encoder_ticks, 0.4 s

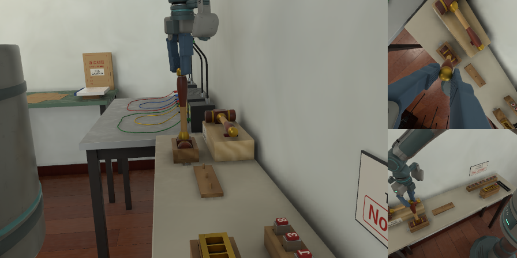R joints 0 55 73 0 52 -158, 707 -2 1078, -1 -1 -100, -36 -93 1, 28. Torso joints 407. Base. Camera -140 -510 1155, 84 48 -24, 49 -87 -3
2048,2677,2882,2043,2635,246,28,407,0,0,2048

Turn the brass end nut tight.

2039,2666,2907,2047,2620,886,20,407,0,0,2048
